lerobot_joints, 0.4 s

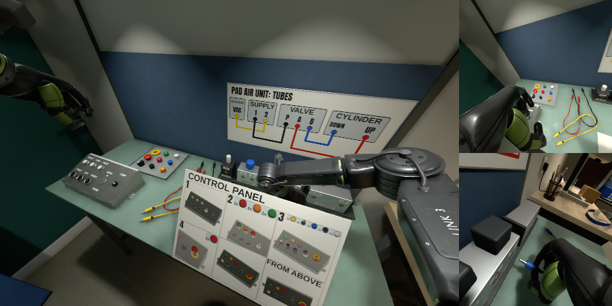R joints 93 28 -118 94 -103 100 4, 480 -243 39, 24 -10 -96, -37 -93 1, 1, tips 18 34 107, 18 57 109, 6 45 63, -10 43 55, -22 42 51. L joints 145 72 -107 106 95 -86 60, 443 339 413, 10 -28 -95, -94 -34 1, 21, tips 17 -22 106, 17 -72 107, 6 -44 74, -10 -40 66, -21 -39 59. Torso joints 442. Base. Head 0 37. Camera 110 2 575, 80 0 -60, 1 -100 0
{"right_j1.pos": 93.1, "right_j2.pos": 27.5, "right_j3.pos": -118.4, "right_j4.pos": 93.8, "right_j5.pos": -103.0, "right_j6.pos": 100.4, "right_j7.pos": 4.5, "right_grip.pos": 1, "right_thumb_x.pos": 17.6, "right_thumb_y.pos": 34.3, "right_thumb_z.pos": 106.7, "right_index_x.pos": 18.4, "right_index_y.pos": 56.6, "right_index_z.pos": 108.7, "right_middle_x.pos": 6.3, "right_middle_y.pos": 44.6, "right_middle_z.pos": 62.9, "right_ring_x.pos": -10.1, "right_ring_y.pos": 43.3, "right_ring_z.pos": 55.4, "right_little_x.pos": -21.9, "right_little_y.pos": 41.9, "right_little_z.pos": 50.7, "left_j1.pos": 145.3, "left_j2.pos": 71.5, "left_j3.pos": -106.7, "left_j4.pos": 105.6, "left_j5.pos": 95.0, "left_j6.pos": -86.1, "left_j7.pos": 59.6, "left_grip.pos": 22, "left_thumb_x.pos": 17.0, "left_thumb_y.pos": -22.1, "left_thumb_z.pos": 106.4, "left_index_x.pos": 16.7, "left_index_y.pos": -71.9, "left_index_z.pos": 107.5, "left_middle_x.pos": 6.5, "left_middle_y.pos": -43.8, "left_middle_z.pos": 74.4, "left_ring_x.pos": -9.8, "left_ring_y.pos": -39.9, "left_ring_z.pos": 66.1, "left_little_x.pos": -21.2, "left_little_y.pos": -39.2, "left_little_z.pos": 59.3, "t1.pos": 442.2, "forward.pos": 0.0, "left.pos": 0.0, "turn_left.pos": 0.0, "pan.pos": 0.3, "tilt.pos": 37.0}

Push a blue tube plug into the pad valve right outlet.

{"right_j1.pos": 93.1, "right_j2.pos": 27.1, "right_j3.pos": -118.3, "right_j4.pos": 89.5, "right_j5.pos": -103.2, "right_j6.pos": 99.4, "right_j7.pos": 0.0, "right_grip.pos": 0, "right_thumb_x.pos": 20.6, "right_thumb_y.pos": 55.6, "right_thumb_z.pos": 93.1, "right_index_x.pos": 23.7, "right_index_y.pos": 36.3, "right_index_z.pos": 94.0, "right_middle_x.pos": 6.3, "right_middle_y.pos": 44.6, "right_middle_z.pos": 62.9, "right_ring_x.pos": -10.2, "right_ring_y.pos": 43.5, "right_ring_z.pos": 55.2, "right_little_x.pos": -21.2, "right_little_y.pos": 41.1, "right_little_z.pos": 51.4, "left_j1.pos": 145.3, "left_j2.pos": 71.6, "left_j3.pos": -106.7, "left_j4.pos": 105.6, "left_j5.pos": 95.0, "left_j6.pos": -86.1, "left_j7.pos": 59.5, "left_grip.pos": 22, "left_thumb_x.pos": 16.9, "left_thumb_y.pos": -22.0, "left_thumb_z.pos": 106.4, "left_index_x.pos": 16.7, "left_index_y.pos": -72.4, "left_index_z.pos": 107.7, "left_middle_x.pos": 6.5, "left_middle_y.pos": -44.0, "left_middle_z.pos": 74.6, "left_ring_x.pos": -9.9, "left_ring_y.pos": -40.0, "left_ring_z.pos": 66.1, "left_little_x.pos": -21.4, "left_little_y.pos": -39.7, "left_little_z.pos": 59.0, "t1.pos": 442.2, "forward.pos": 0.1, "left.pos": 0.1, "turn_left.pos": 0.0, "pan.pos": 0.3, "tilt.pos": 37.0}
